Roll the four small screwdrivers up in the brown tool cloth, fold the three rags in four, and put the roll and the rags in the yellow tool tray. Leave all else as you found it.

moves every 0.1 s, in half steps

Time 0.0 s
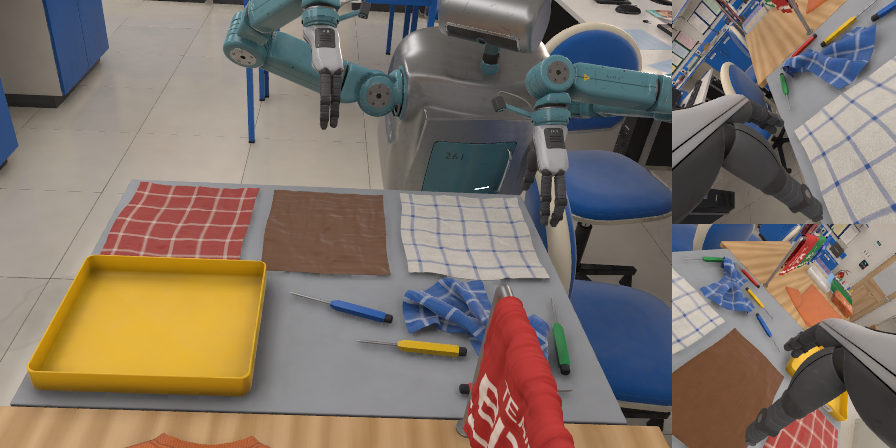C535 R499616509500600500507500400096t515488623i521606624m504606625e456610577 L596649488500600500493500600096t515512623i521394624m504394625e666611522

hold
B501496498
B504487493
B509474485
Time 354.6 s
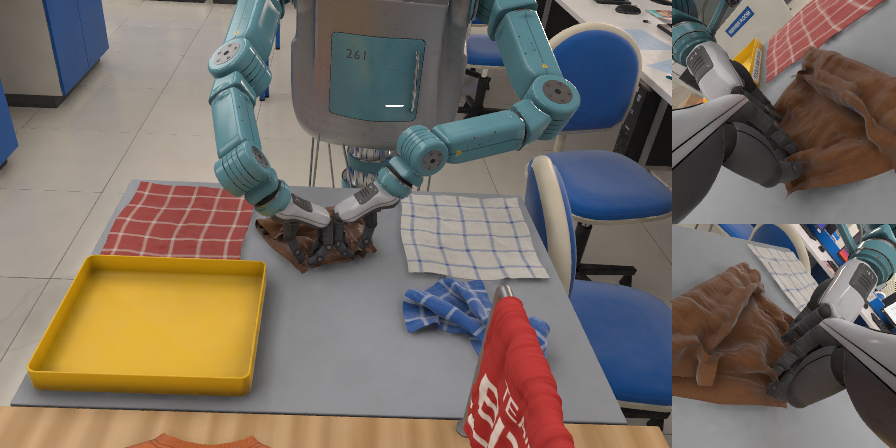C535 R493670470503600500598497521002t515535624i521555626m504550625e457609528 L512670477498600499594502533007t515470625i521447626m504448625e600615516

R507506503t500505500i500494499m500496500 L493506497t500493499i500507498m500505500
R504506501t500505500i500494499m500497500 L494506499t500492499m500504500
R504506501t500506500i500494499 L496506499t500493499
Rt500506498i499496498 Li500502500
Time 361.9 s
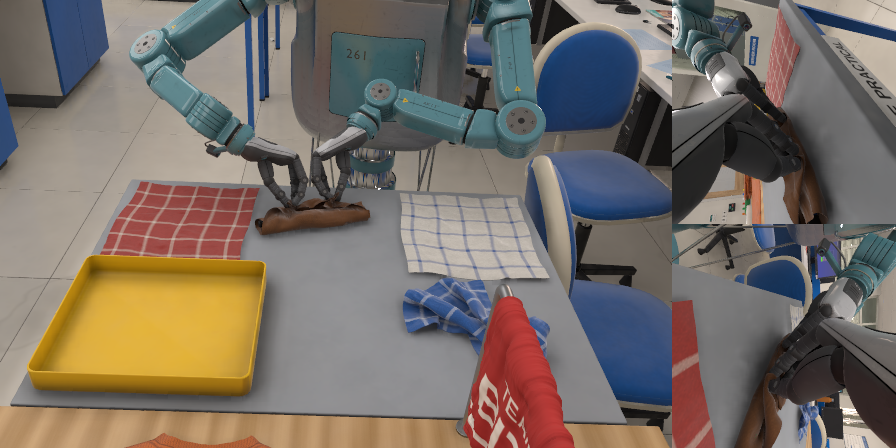C535 R482665507534578447591487540004t515537624i522556626m504556625e406623579 L503666514505578438596512523009t515466625i521443627m504442626e593631525

R487502498t500480500i499520499m501515499 L511502504t500515500m500484499
R492502502t500490500i499510499m500513499 L511502504m500489498
R492502502i500504499m500511499 L511502502m500491499
R490502500m500510500 L509502502m500493500e506496497
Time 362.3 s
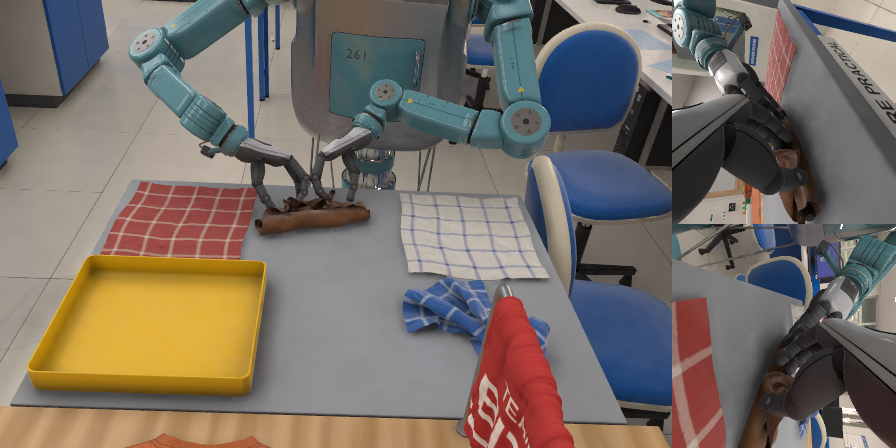C535 R479666507534578447591487540041t515518624i521575626m504574625e405622580 L506666515505578438596512523040t515481625i521426625m504425625e595631525

hold
Rm500501500 L502500500m500500501
R500500500m500497500 Lm500503500
Rm500496500
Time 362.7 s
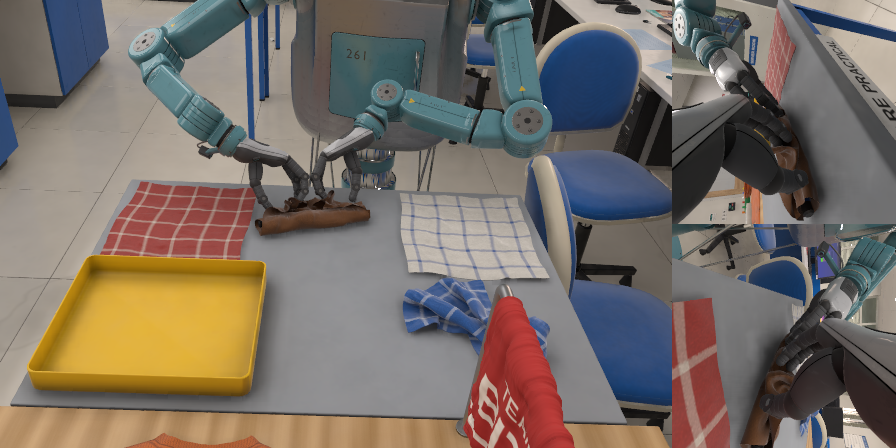C535 R479666507534578447591487540044t515518624i521575625m504579625e405622580 L506666515505578438596512523043t515481625i521425625m504422625e596631525

hold
hold
hold
hold
R498498502505500503500t500497500i500503500m500502500 L501498504504500501500t500502500i500498500m500498500
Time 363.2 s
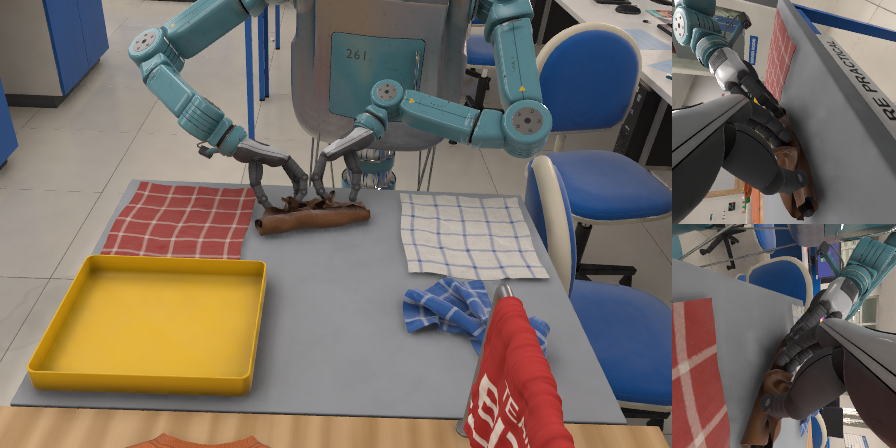C535 R479666507534578447591487540042t515518624i521575625m504576625e405622580 L506666515505578438596512523041t515481625i521425625m504424625e596631525

R497496505509502506500t500492500i500508500m500508500 L501496506511498502500t500508500i500492500m500493500
R495492505514502510500t500488500i500512500m500512500 L502492508516498501500t500513500i500487500m500488500
R495488505518502511500 L503488507520496500500
R492482502521504512500 L507482503525496501500
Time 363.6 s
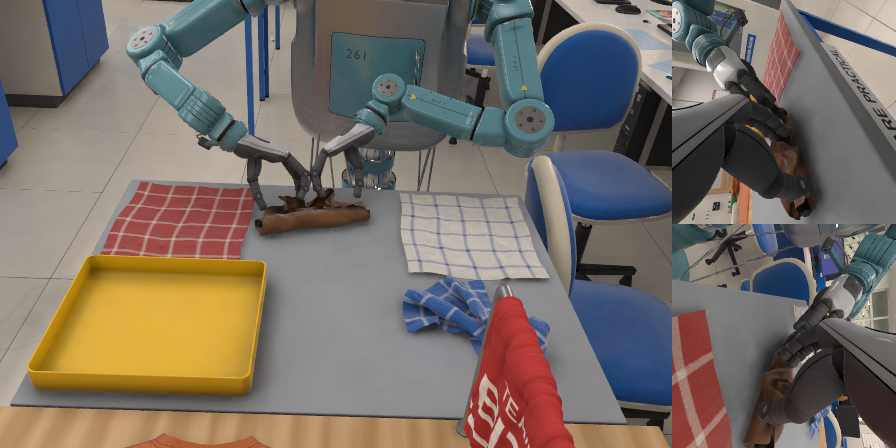C535 R477665508528585455592489537063t515508624i521586625m504586625e405620577 L507665517506584447596510526063t515492625i522414626m504414625e596630524

R491476496519506517500m500503500 L510478498527494501500m500497500
R488470490520508519500 L513470495526494497500
R483466487518508521500 L517466495526494495500
R483468485516508521500m500500501 L521468492527494493500
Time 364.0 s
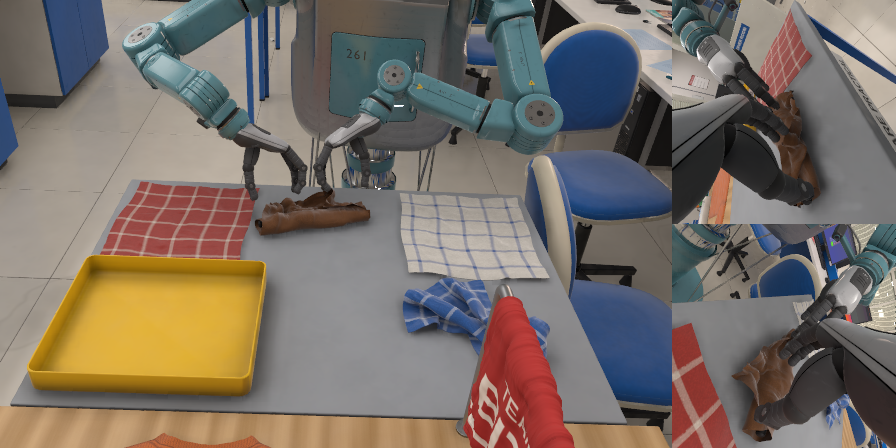C535 R474659507514593466595497531067t515506624i521588625m504589625e405616570 L510659517508593464595504532068t515495625i522412626m504412625e598626522

R486474482516506521500 L521474492527496491500e509470482
R489482476518506521500m500499500 L520482486525498491500e511470484
R492488471516504521500 L519488482525498493500
R494492469516504521500 L518492478525498493500
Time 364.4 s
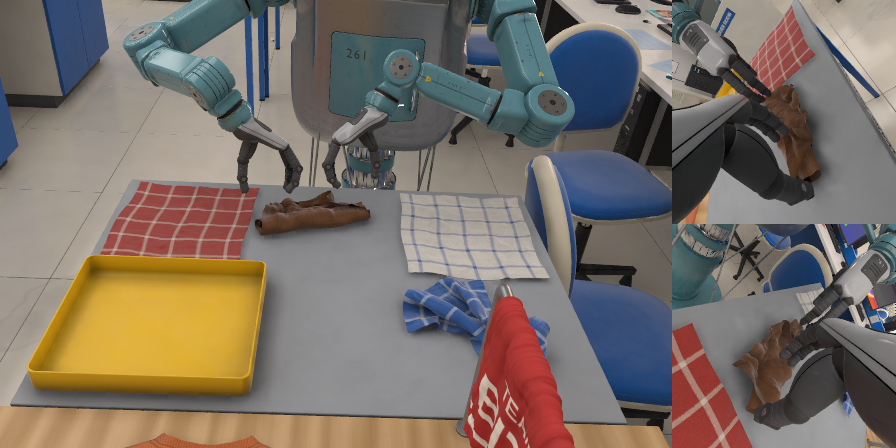C535 R471655503498597478596509528067t515506624i521588625m504588625e409613560 L514655515515597483594492533068t515495625i522412626m504411625e600620519

R496494468514502520500 L516494477523500492500
R498496470511502516500 L514496477521502492500
R499498474509500515500 L510498480517502493500
R500500480506500511500 L507498484511500496500
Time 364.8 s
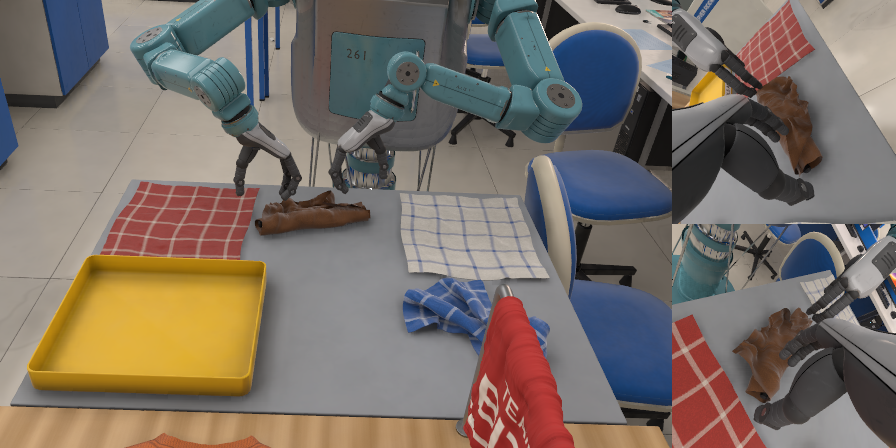C535 R470654497485598487594518528067t515506624i521588625m504588625e416611550 L518654511520598498593481531068t515495625i522412626m504411625e601617517

R500500488505500507500 L504500491508500498500
R501500494 L503500495504500499500
R500498498
hold
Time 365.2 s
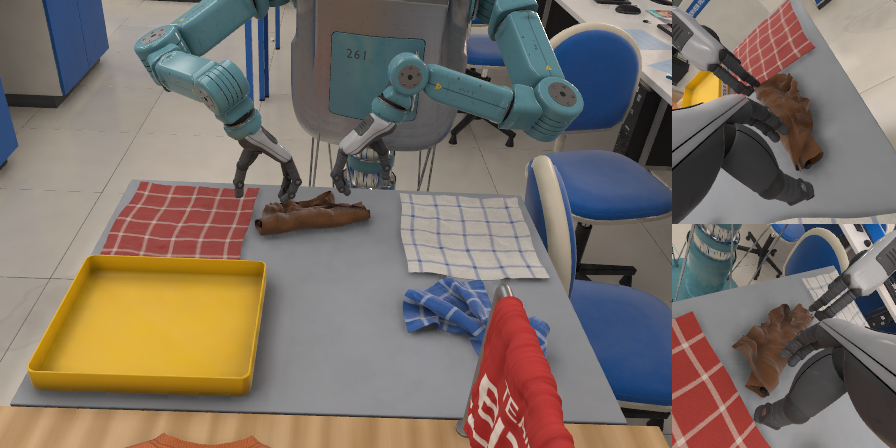C535 R470654495482598489594521528067t515506624i521588625m504588625e418610548 L518654510521598501593479530068t515495625i522412626m504411625e602616517

hold
R496502499500500498500t500498500i500503500m500503500 L488500500495500497500t500503500i500496500m500497500
R493502497499500496500t500492500i500508500m500508500 L476500501491500496500t500509500i500491500m500491500
R487502498501500494500t500491500i500509500m500509500 L464502501487500494500
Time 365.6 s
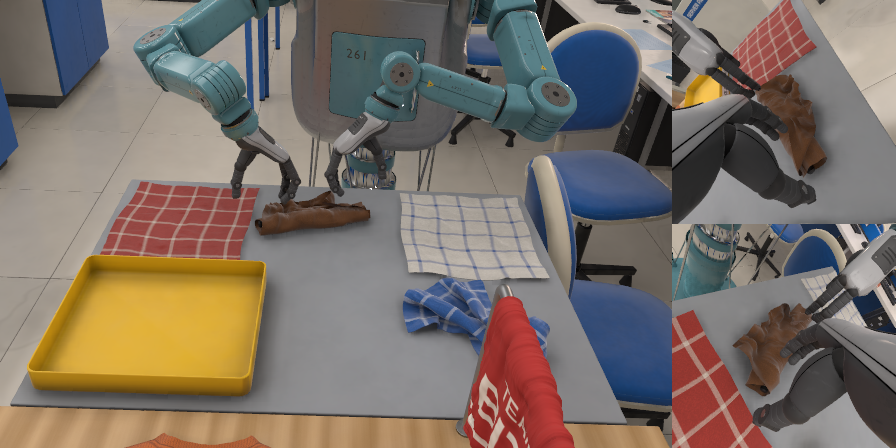C535 R469654495484598489594519528077t515501624i521593626m504593625e418610548 L515654510523597497593479531080t515500625i522406626m504406625e598616516

R485504497500500492500 L459504500484500493500
R487508496500500492500 L459504500484500493500
R487512496502500491500 L460506502484500493500
R489514498500500492500 L465510501487500494500
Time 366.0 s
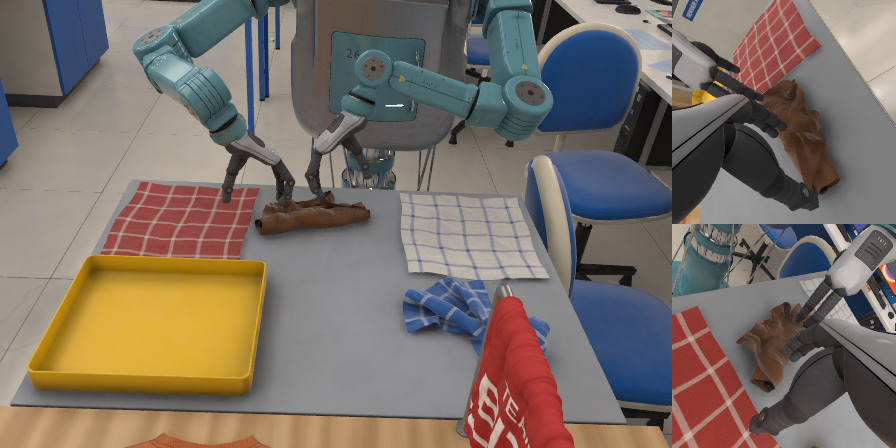C535 R466656494490599490595512528086t515496624i521597625m504597625e417611550 L506655510529595486591477533086t515504625i522403626m504403625e587616515

R494514499501500494500 L474512501489500496500
R496516499 L484514503493500497500
R500518500 L492516502
R500520500 L496520503
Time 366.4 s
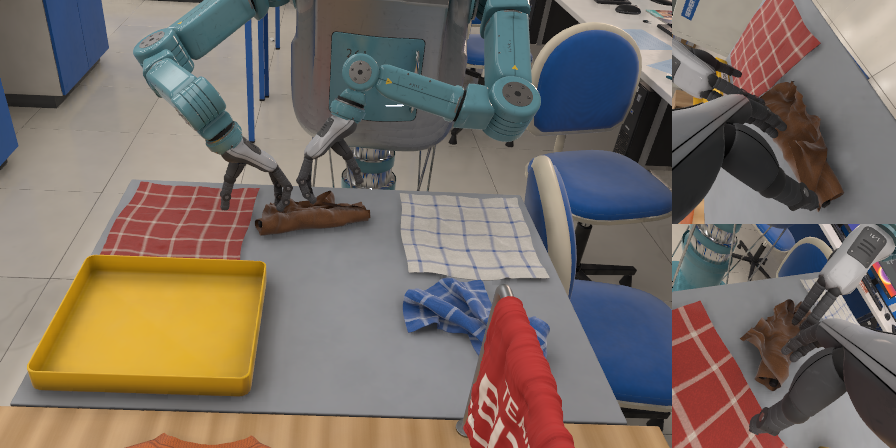C535 R466660494492599491595510529086t515496624i521597625m504597625e417613551 L504658510531594483591477534086t515504625i522403626m504403625e582616515

R500518500 L498520502
R500514500 L500516502
R500512500 L500512502
L502508502
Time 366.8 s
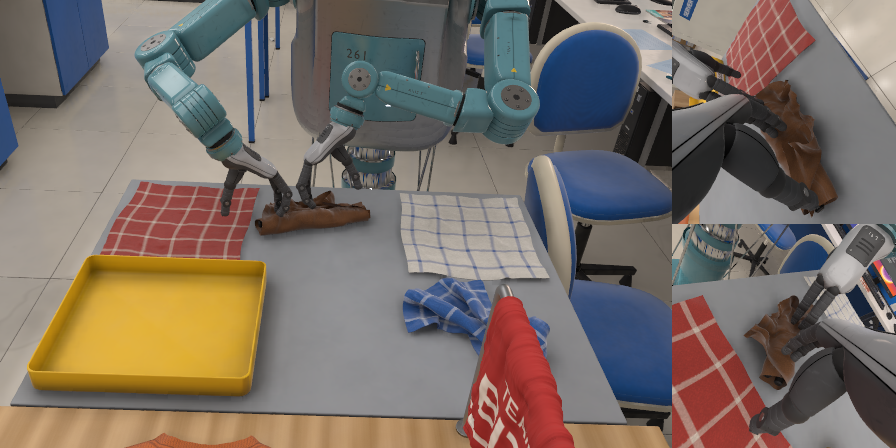C535 R465663494492599491595511529086t515496624i521597625m504597625e417614551 L503662510530594483591477534086t515504625i522403626m504403625e582618516

L507504503
R500500500 L513500504
L517500503
L519500504
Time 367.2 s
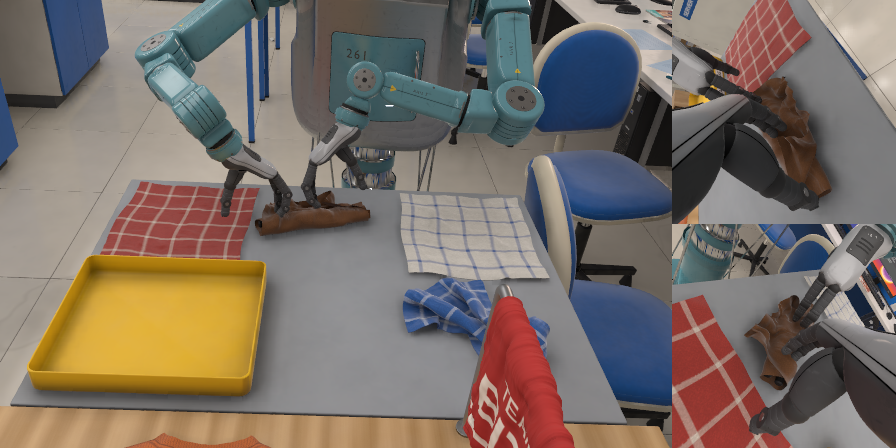C535 R465663494492599490595511529086t515496624i521597625m504597625e417614551 L506662511530594483591477534086t515504625i522403626m504403625e585619516

R498500500 L520500506
L520500506
L519500504
L519500504e518496497
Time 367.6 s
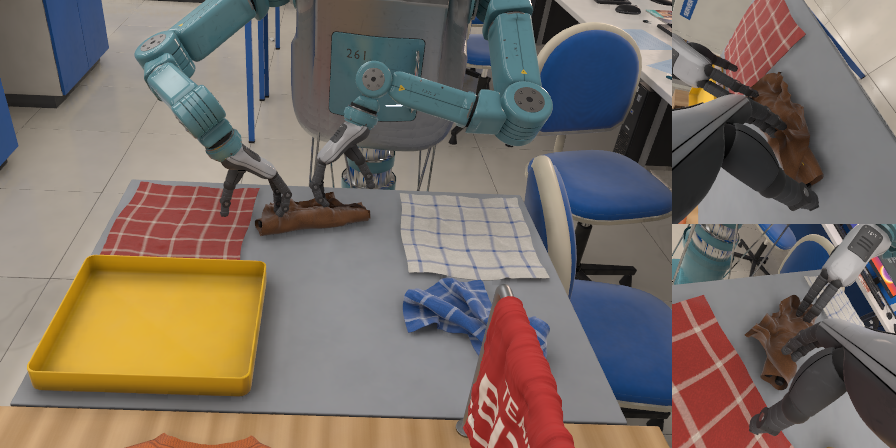C535 R465663494492599490595511529086t515496624i521597625m504597625e417614551 L510662512530594483591477534086t515504625i522403626m504403625e589619516

L522500506e520496496
L522500506e518498501
R498500500 L522500506
L520500506
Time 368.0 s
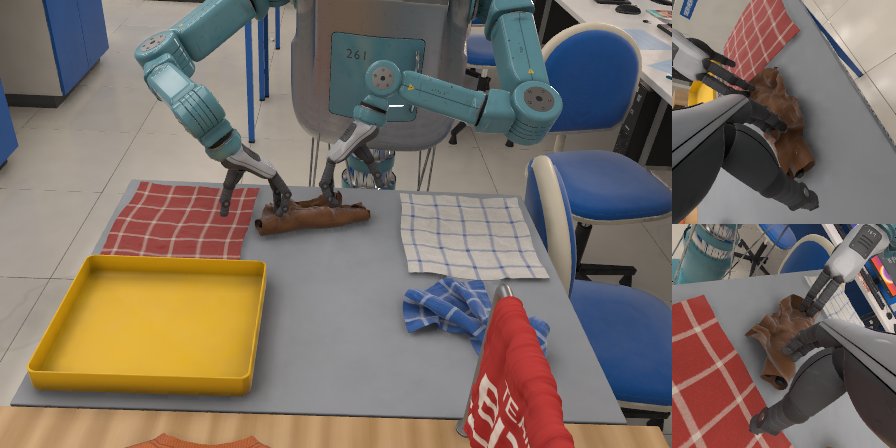C535 R465663494492599490595511529086t515496624i521597625m504597625e417614551 L515662514530594483591477534086t515504625i522403626m504403625e593619516

L520502506
L519500504
L520500506
L520500506
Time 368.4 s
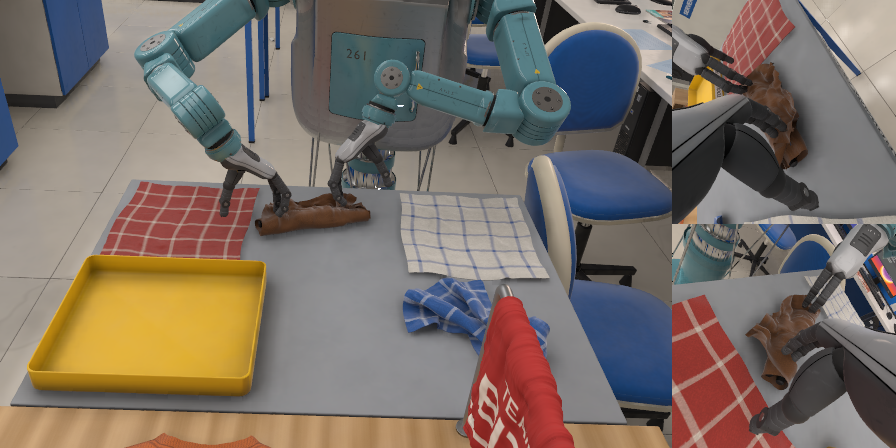C535 R465663494492599490595511529086t515496624i521597625m504597625e417614551 L519662515530594483591477534086t515504625i522403626m504403625e597619517

L517502505
L515502503
R498500498 L511500504
L509500502
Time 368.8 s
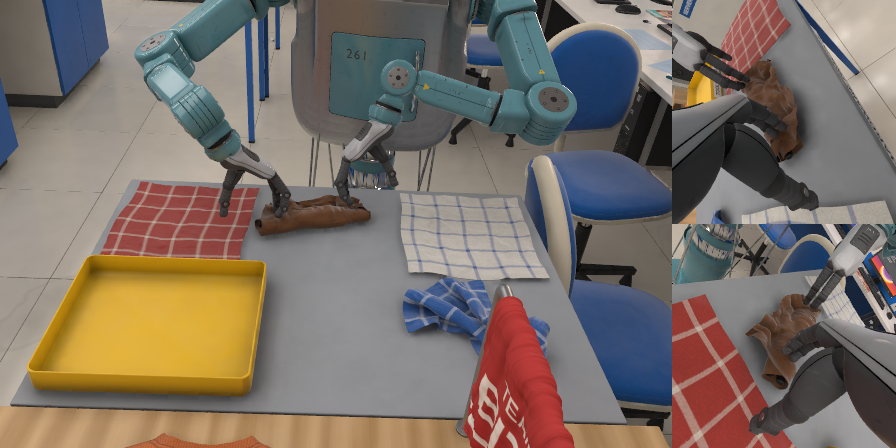C535 R465663494492599490595511529086t515496624i521597625m504597625e417614551 L522662516530594483591477534086t515504625i522403626m504403625e600619518

L506500501
hold
hold
hold
R499500504 L503500504
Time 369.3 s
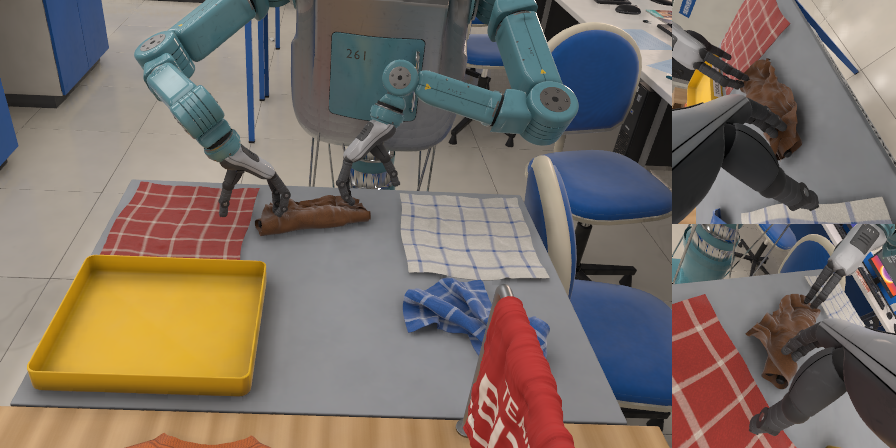C535 R465663494492599490595511529086t515496624i521597625m504597625e417614551 L523662516530594483591477534086t515504625i522403626m504403625e601619518

R497500507 L505500507
R496500509 L506500509
R494500511 L506500511
R492500514498500500500 L507502513504500501500
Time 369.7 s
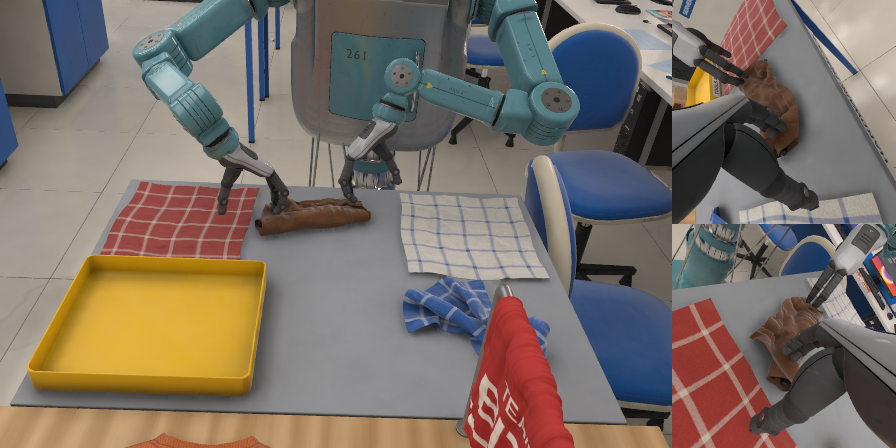C535 R463663496492599490595511528086t515496624i521597625m504597625e416614553 L524662518530594483591477534086t515504625i522403626m504403625e602619518

R492502514496500501500 L507502513507500505500
R493504516494500503500 L506502511512500508500
R491506516494500503500 L504504511516500509500
R492506514496500503500 L502508512514500508500
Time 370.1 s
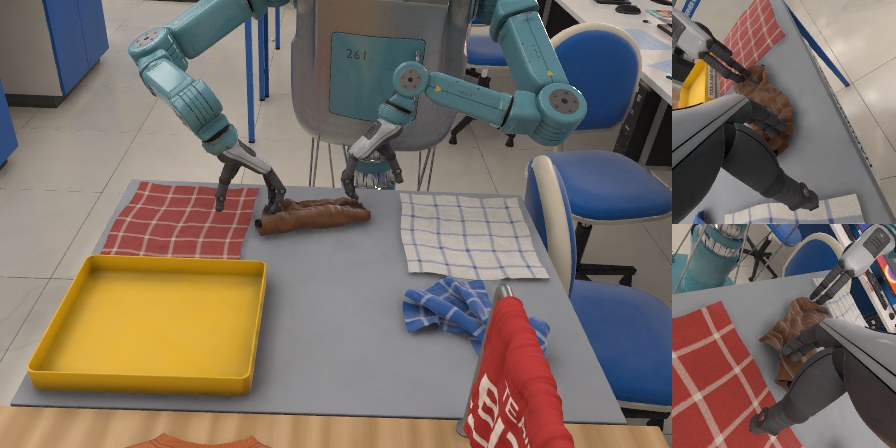C535 R462664499490599486595513528086t515496624i521597625m504597625e412614557 L525663521525597492592479532086t515504625i522403626m504403625e606620520

R492508514 L500510512
R494512511e490496510 L498510513
R493512507 L498510511
R495510505 L499510506
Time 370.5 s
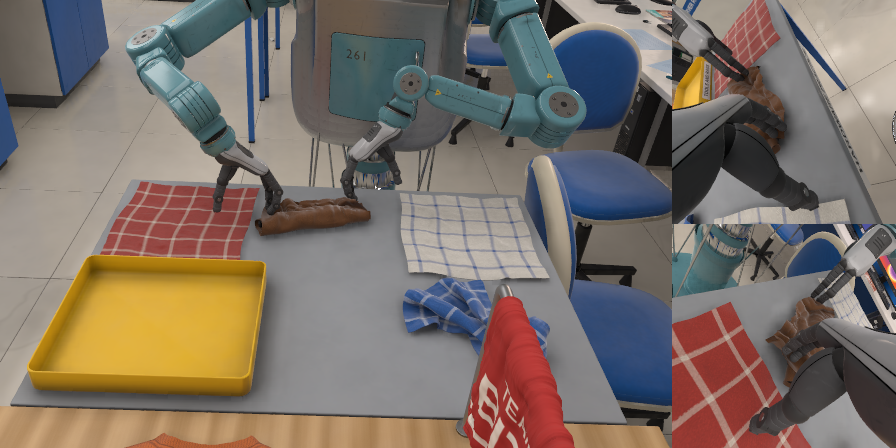C535 R460665501490599486595514528086t515496624i521597625m504597625e410614559 L525665523524597493592479532086t515504625i522403626m504403625e607622521

R497510505 L499510504
R498508502 L498508502
L500504502
R499496504 L501496504
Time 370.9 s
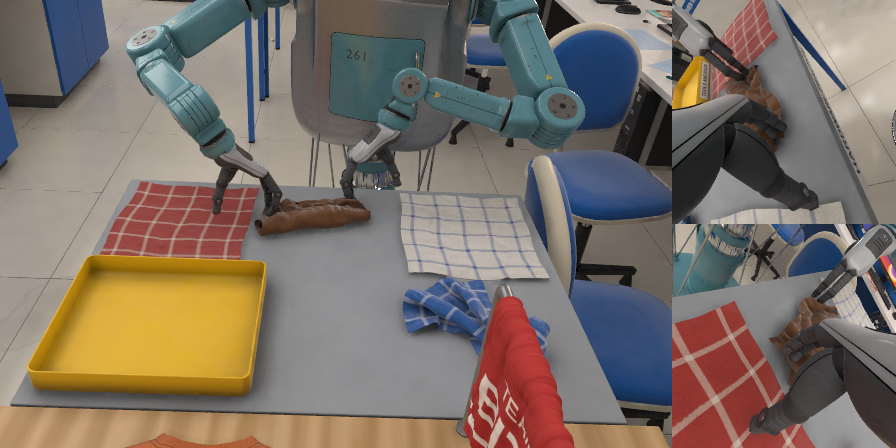C535 R460667502490599486595514528086t515496624i521597625m504597625e410614560 L525666524524597493592479532086t515504625i522403626m504403625e607623522

R497488507 L502490508
R493480507 L500482508
R493476505 L502476508
R493472503 L505470505
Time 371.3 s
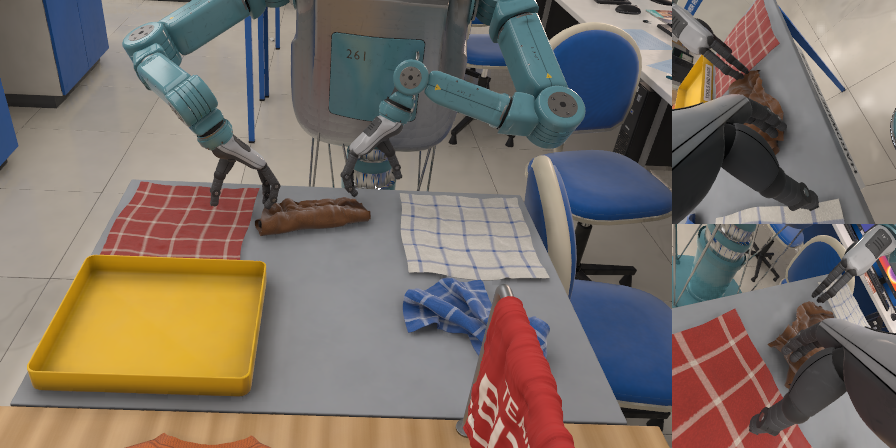C535 R459663503490599486595514528086t515496624i521597625m504597625e409613561 L525662526524597493593479532086t515504625i522403626m504403625e606622521

R492470500 L509468502
R493470495 L510470500e506478491
R493472495 L510472498
R495476493 L510476498
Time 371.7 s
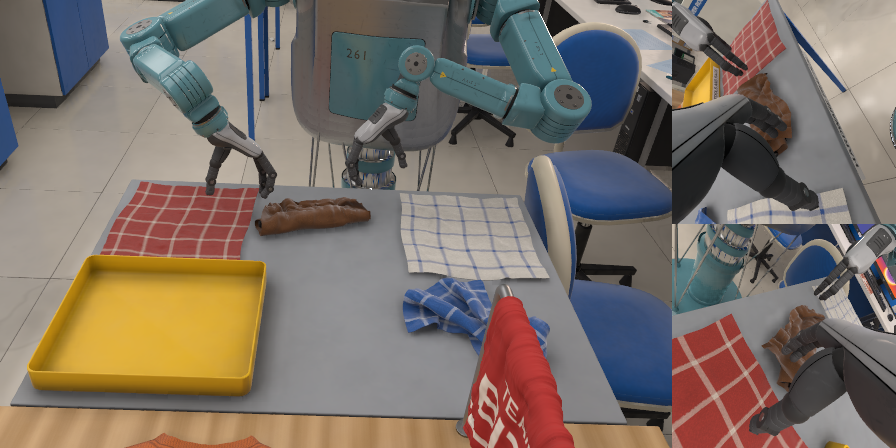C535 R457656502490599486595514528086t515496624i521597625m504597625e408610561 L527656526524597493592479532086t515504625i522403626m504403625e607618519

R495480493 L510482500
R497484493 L508486498
R499490494 L506490499
R500496498
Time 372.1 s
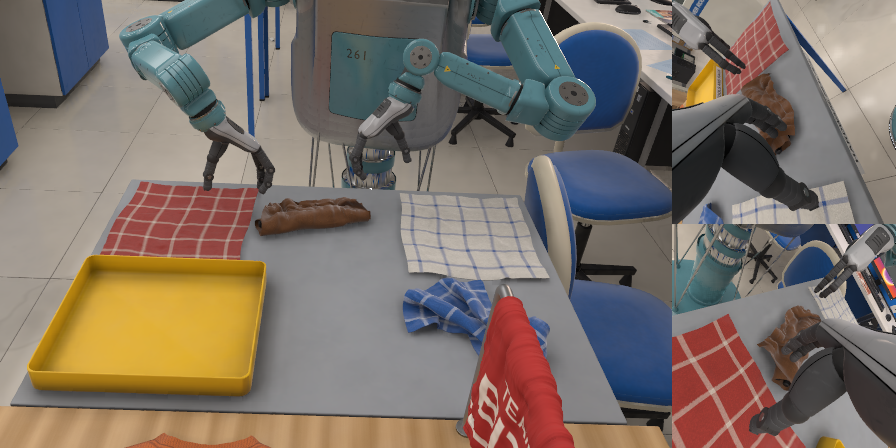C535 R457654501490599486595514528086t515496624i521597625m504597625e408609560 L529653526524597493592479532086t515504625i522403626m504403625e608617519

L500498500
hold
hold
B499500501
B490501508
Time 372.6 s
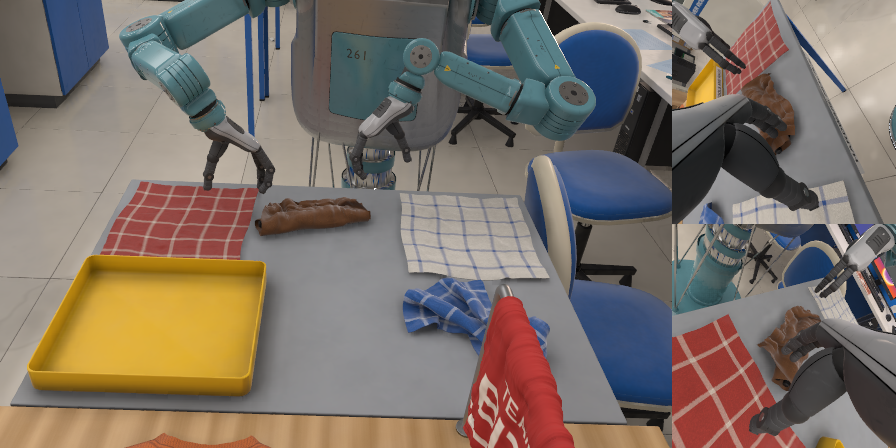C535 R457654501490599486595514528086t515496624i521597625m504597625e408609560 L529653526524597493592479532086t515504625i522403626m504403625e608616519

R500500500 B475502520
B461502530
R503496506498500500500 B455502535
B459502532
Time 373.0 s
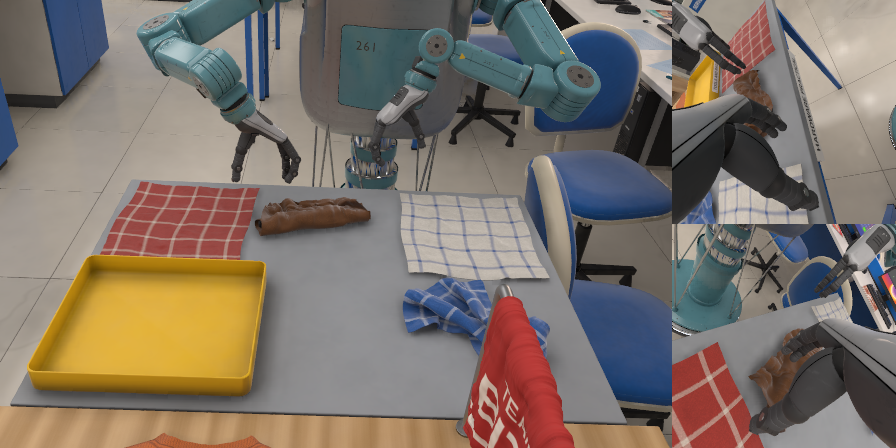C535 R468653510491598485592514536086t515496624i521597625m504597625e415609564 L538653541524597495590479539086t515504625i522403626m504403625e618616540

B472502522
B489501509
hold
hold
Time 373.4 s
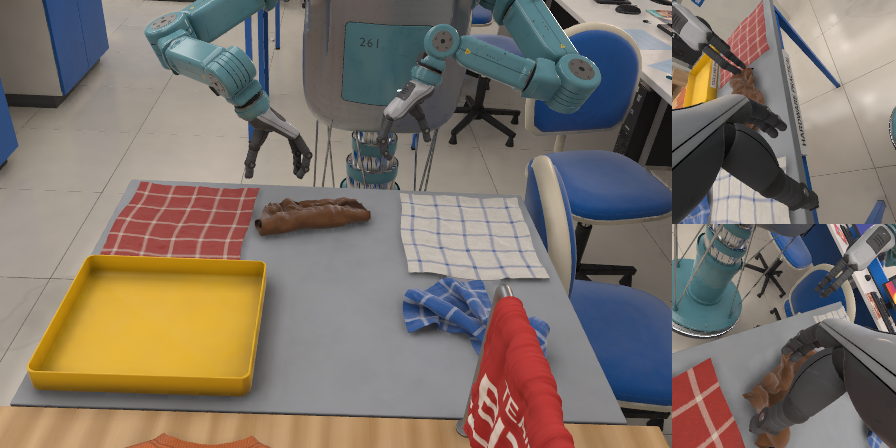C535 R474654515491598485591514539086t515496624i521597625m504597625e418609567 L542653548525597496588479543086t515504625i522403626m504403625e622616551

hold
hold
hold
hold
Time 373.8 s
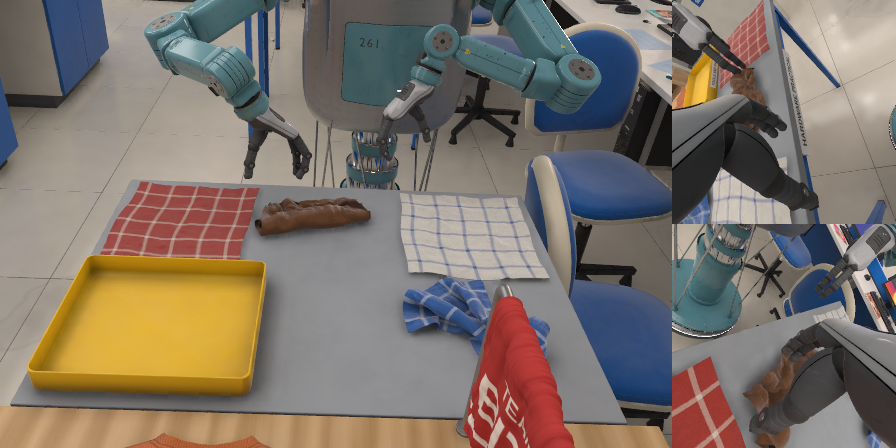C535 R474654515491598485591514539086t515496624i521597625m504597625e418609567 L542653548525597496588479543086t515504625i522403626m504403625e622616551

hold
Rt500501500m500499500 L500500500m500501500
R499498496502506498500t500506500i500495500m500495500 L499500496500494502500t500495500i500504500m500505500
R497498493502514498500 L496498491499488504500t500490500
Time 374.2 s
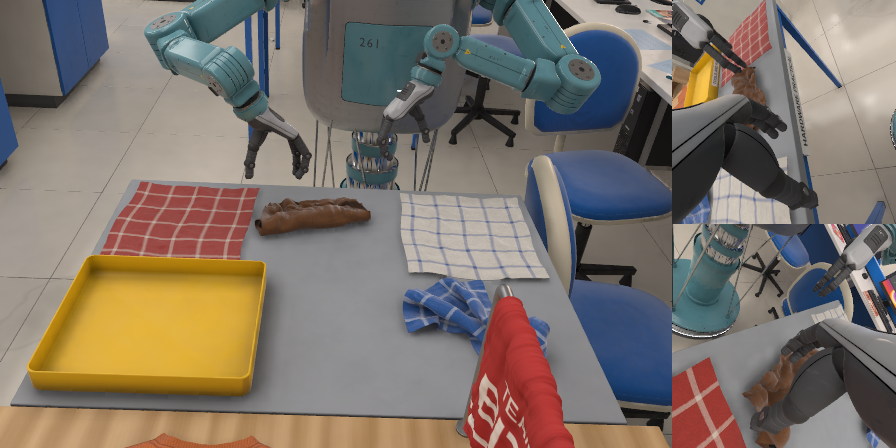C535 R474653514492599486592513536080t515500624i521594626m504594625e418609567 L542653547524597497587480545080t515501625i521406626m504406625e622617551

R496498491503522495500t500505500i500495500m500495500 L493496485499482506500t500495500i500504500m500505500
R496496491505526495500t500505500i500495500m500495500 L492496481500480508500t500497500i500504500m500505500
R495496487505530495500t500501500i500499500m500499500 L489498476498476509500t500498500i500504500m500505500
R497496484505532493500t500505500i500497500m500499500 L487498474498472511500t500501500i499500500m500501500
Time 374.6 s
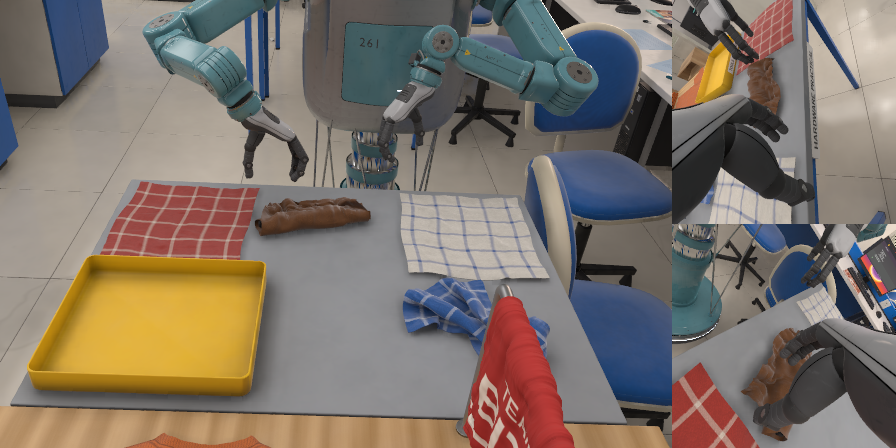C535 R473653512493599490597509520071t515504624i521590625m504590625e417609568 L540652544519598499581485557070t515496625i521410626m504411625e621618551

R497498484505534493500t500502500m500498500 L485498472498470511500t500495500i500502500m500501500
R497498484505534493500t500505500i500497500 L485498472498470511500t500499500i500502500m500501500
R497498484505536493500t500510500i500493500m500495500 L482498471498470511500t500498500m500502500
R499498484505536493500t500499500i500499500m500499500 L482498471498472511500t500492500i500506500m500504500
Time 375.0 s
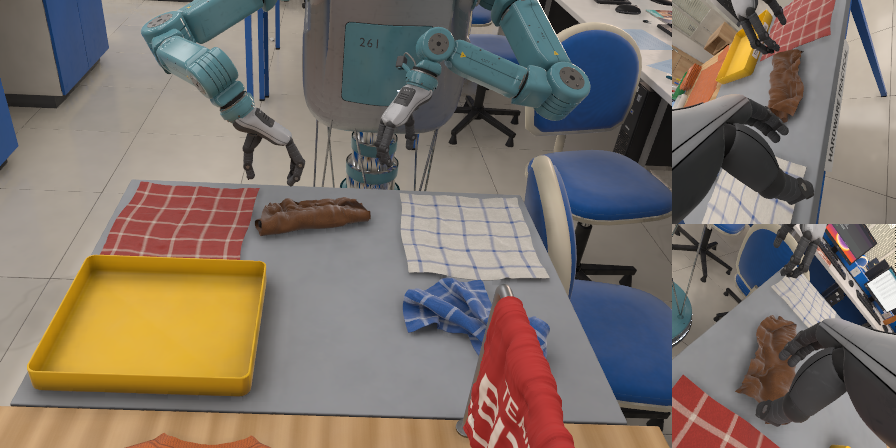C535 R472652509496600495600504495062t515510624i521586625m504587625e416609571 L536652538511599501567491574066t515494625i521412626m504412625e618621551

R499498484505534493500i500502500 L480500469498472511500t500499500i500501500m500501500
R499500484507534493500 L480500469498472511500t500502500i500499500m500499500
R499500484504534491500 L480500469498472511500
R499500484505534493500 L478500470498470511500
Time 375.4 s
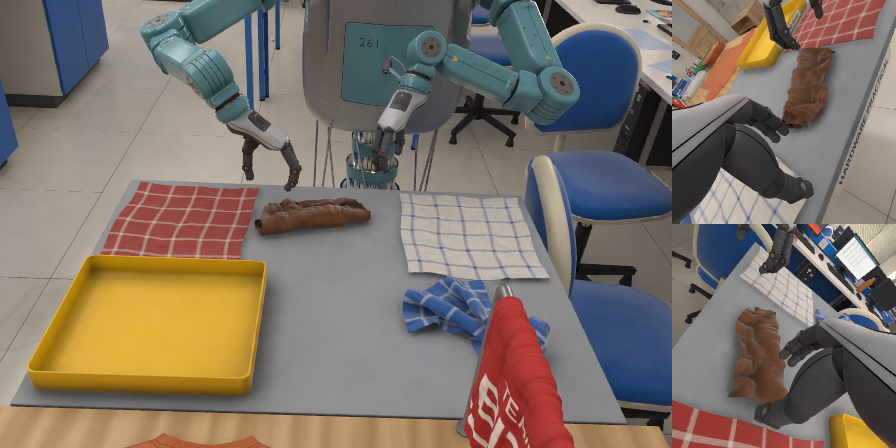C535 R472652505502600500594498467066t515506624i521588625m504587625e415610572 L531652530502600502548497588065t515493625i521413626m504413625e613623551

R501500485505534493500 L476500468498470511500
R501502485505534493500 L477502468498472509500
R503504485505534493500 L475504466498472509500e469504496
R505506485505534493500 L471506467498472511500
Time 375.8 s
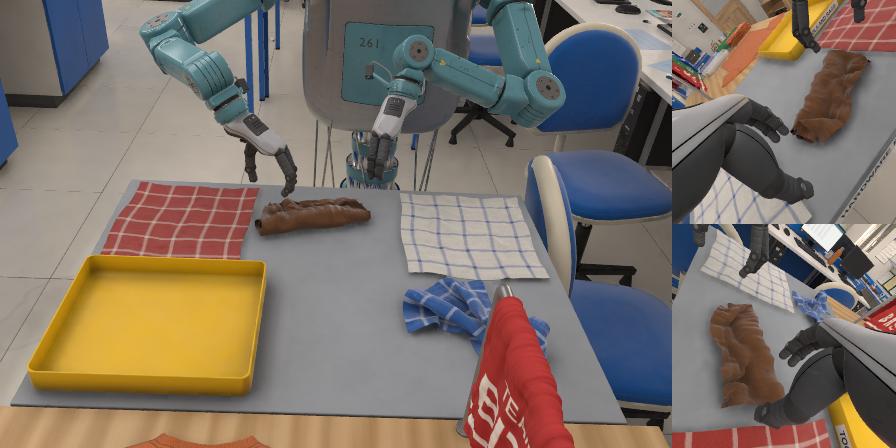C535 R473652502507600503584496446066t515506624i521588625m504587625e414611574 L526652524496600501531501595066t515494625i521412626m504413625e606625551

R507508484505534493500 L469508465498470511500
R508510486507536493500e496500503 L469510463498470511500
R510512486507536493500 L466512462496472511500
R511512484505534493500 L464514462496472511500
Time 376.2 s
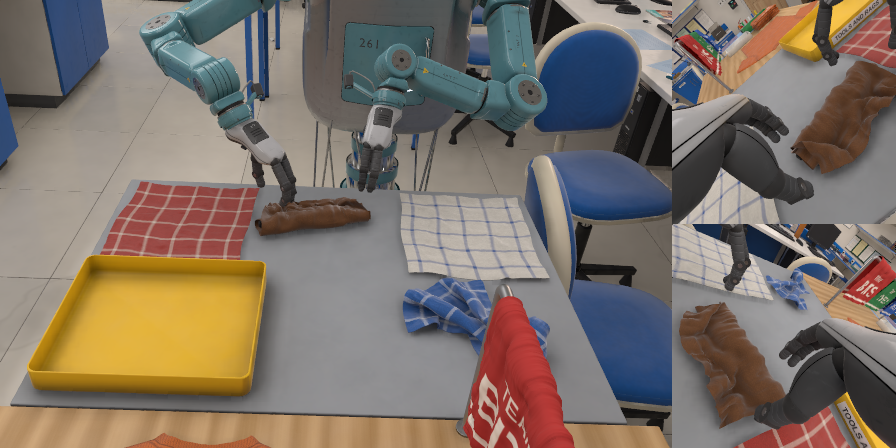C535 R475655499514599505565495424066t515506624i521588625m504587625e414611574 L518655515487599497506504600066t515494625i521412626m504413625e597628551

R514512487505532493500 L465514464498472511500
R512512488503530493500 L467512468498476509500
R510512490503526493500 L472512473497480507500
R509510492503520495500 L475510476499482506500
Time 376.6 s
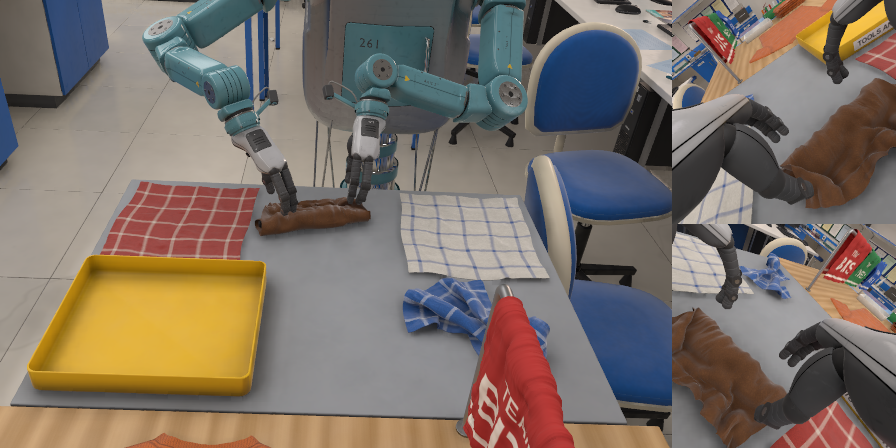C535 R478657497520598504547495412066t515506624i521588625m504587625e415614574 L511657508482598493489505599066t515494625i521412626m504413625e588629552

R507506495502514498500 L482508483499488504500
R503504495502510498500 L490504488499492504500
R502502498 L495502495498496502500
R502500498500502500500
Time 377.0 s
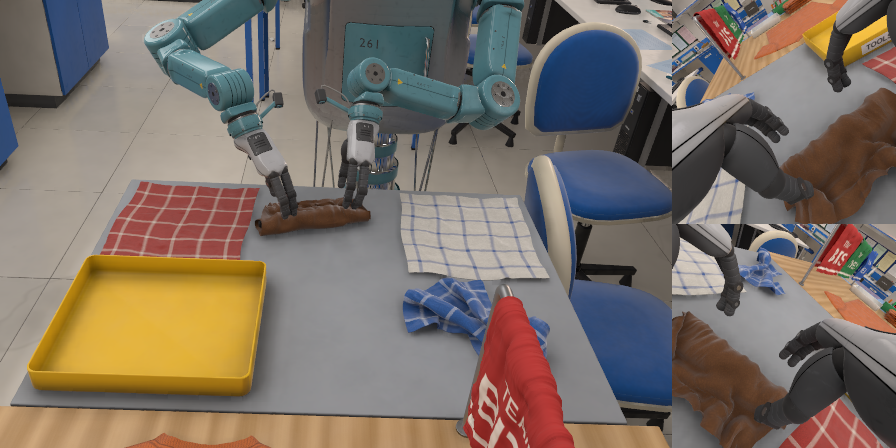C535 R479658496521598504542495409066t515506624i521588625m504587625e416615574 L509658506480598492483505598066t515494625i521412626m504413625e584629552

hold
L500500500
hold
R500504500 L498504498502500500500
R502508498502498502500 L497508496
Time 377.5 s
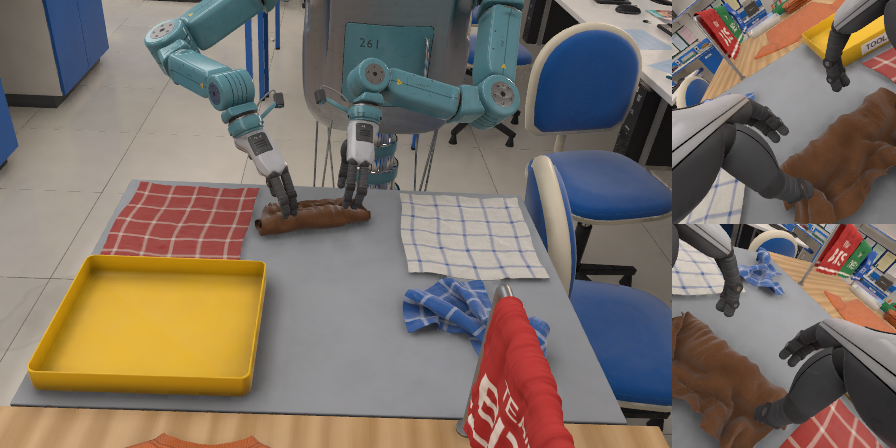C535 R479658496521598504542495409066t515506624i521588625m504587625e416615574 L509659506481598492483505598066t515494625i521412626m504413625e584629552

R504514497504496501500 L495512495504500501500
R503516495504496501500 L495516495504502501500
R501520496502498502500 L495520495504502501500e498496500
R502520498502498502500 L495520495e498498500
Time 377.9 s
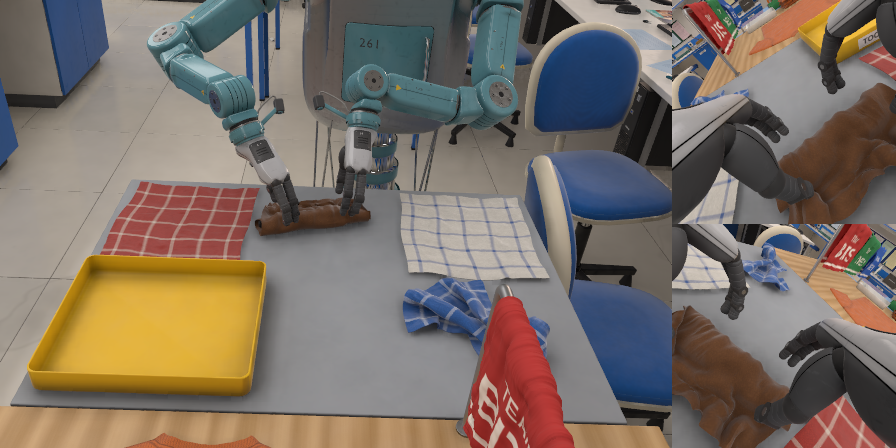C535 R479662495520598507544498410066t515506624i521588625m504587625e418616572 L508662505480598495484502599066t515494625i521412626m504413625e583629553

R502522498 L499520496e498502502
R502524498 L500522498
R502520498 L502522498
R500518498 L500520498
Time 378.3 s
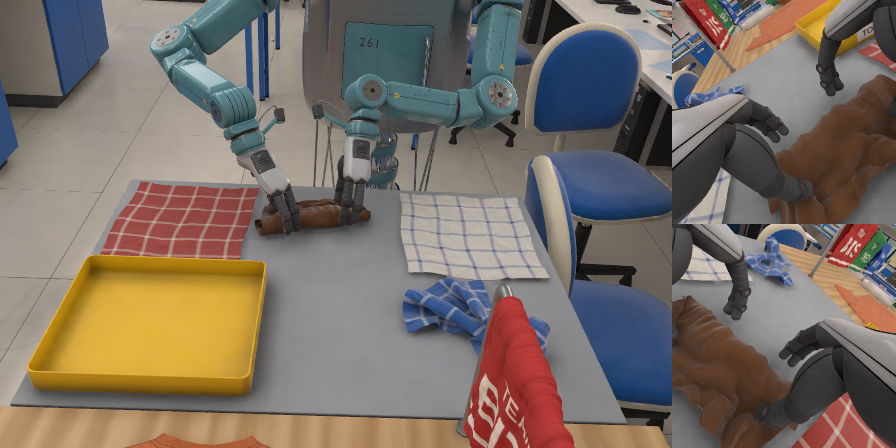C535 R480666494519598508544498410066t515506624i521588625m504587625e419617572 L508666504480598495484501599066t515494625i521412626m504413625e583630553

R500516498 L500518498
R500514500 L500514500
R500510500 L500508500
R500506498 L502506500
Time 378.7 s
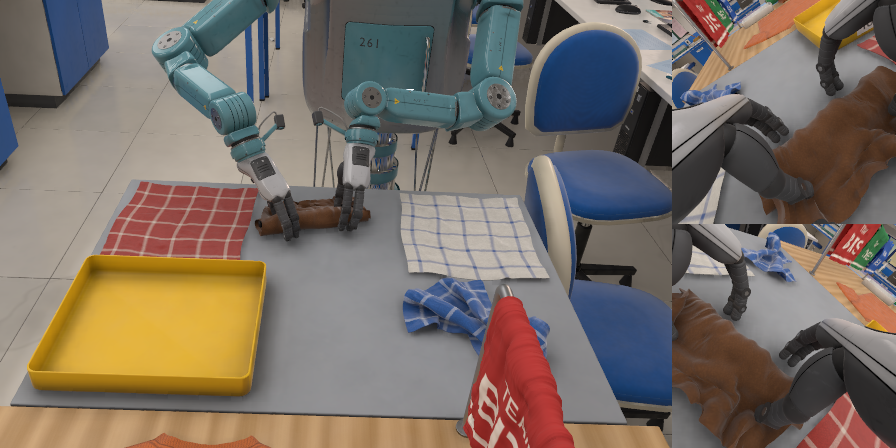C535 R480669494520598508544498410066t515506624i521588625m504587625e420619572 L508669504480598495484501599066t515494625i521412626m504413625e583631554

R500504498
L500502500
hold
hold
R500500502t500503500i500498500m500497500 Lt500499500i500502500m500503500
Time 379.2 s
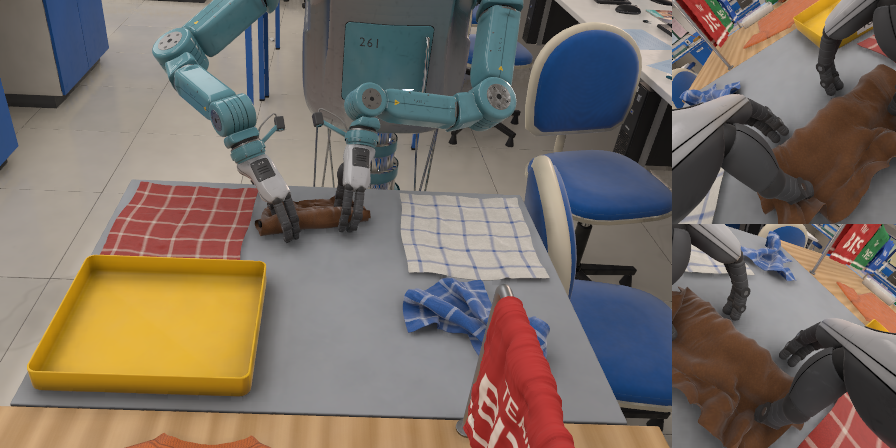C535 R480670494519598508544498410066t515506624i521588625m504587625e420619572 L508670504480598495484501599066t515494625i521412626m504413625e583631554

R498500502t500505500i500495500m500495500 L500500502t500497500i500504500m500505500
R498500502t500505500m500495500 L499500504i500504500m500505500
R498500502t500505500i500495500m500495500 Lt500497500i500505500m500505500
R499500504t500504500i500495500m500495500 L498500502t500497500i500505500m500505500
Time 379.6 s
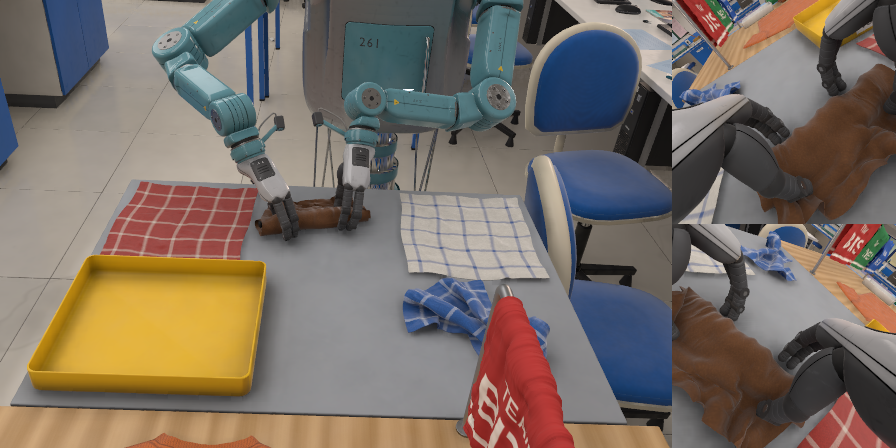C535 R480670494519598508544498410056t515511624i521583625m504582625e420619573 L508670504480598495484501599058t515491625i521417626m504418625e583631555

Rt500504500i500495500m500495500 L501500504i500505500m500505500
R498500502t500504500i500495500m500495500 Lt500497500i500505500m500505500
Rt500504500i500495500m500495500 L500500502t500497500i500505500m500505500
Rt500504500i500495500m500495500 Lt500496500i500505500m500505500
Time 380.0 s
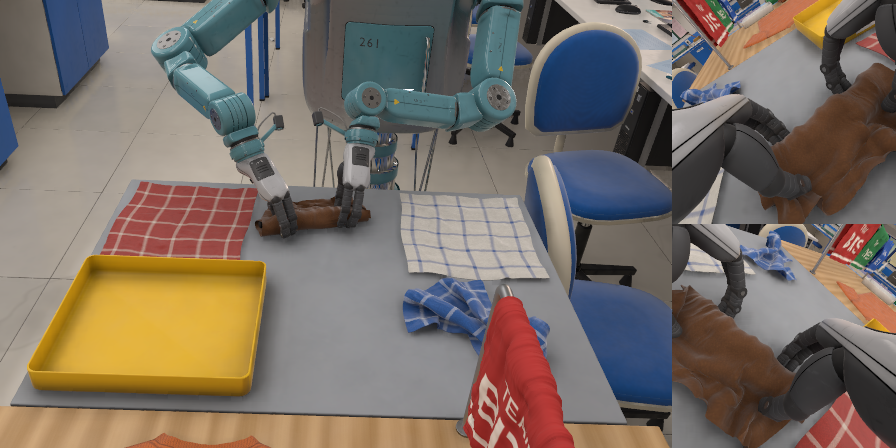C535 R479670495519598508544498410046t515515624i521576626m504575625e419619573 L508670505480598495484501599049t515488625i521423626m504424625e583631555

Rt500504500i500495500m500495500 Lt500496500i500506500m500505500
Rt500505500i500494500m500495500 Lt500496500i500506500m500505500
Ri500494500m500495500 Lt500495500i500506500m500505500
Rt500505500i500494500m500495500 Lt500495499i500507499m500505500
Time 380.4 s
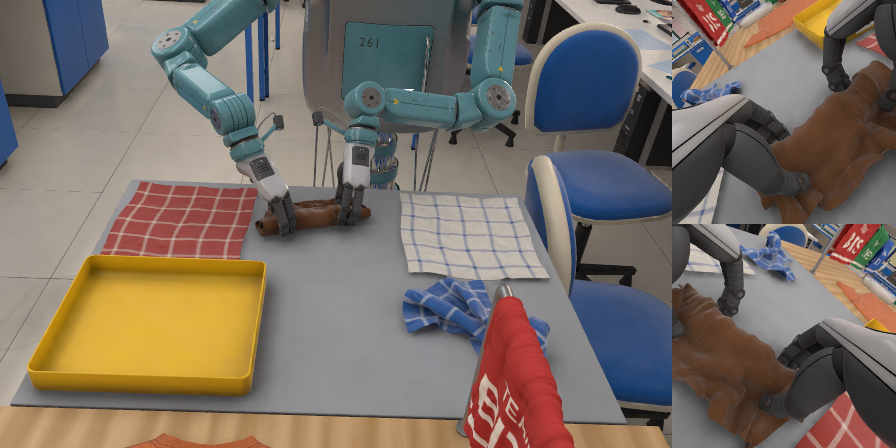C535 R479670495519598508544498410037t515518625i521571626m504570625e419619573 L508670505480598495484501599040t515485625i521429626m504431625e583631555

Rt500505500i500494500m500495500 Lt500494499i500507499m500505500
Rt500506500i500493500m500495500 Lt500494500i500506500m500505500
Rt500502499i500492499m500494499 Lm500505500
Ri500491499m500494499 Lt499499500i500500499m500505500
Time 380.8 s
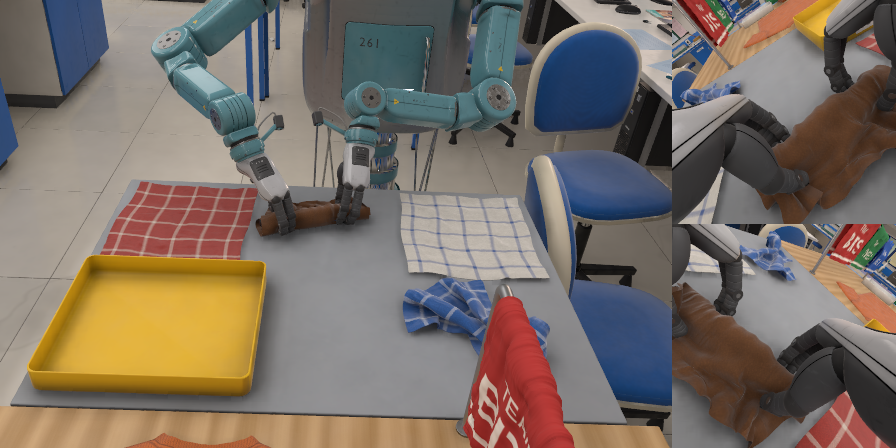C535 R479670495519598508544498410032t515518625i521567626m504565626e419619573 L508670505480598495484501599032t516482625i521433626m504436626e583631555

Ri500496499m500494499 Lm500505499
Rt500503500m500495500 Lm500506499
Rt500503500m500495500 Li500499500m500506499
Rm500494500 Li500499501m500506500
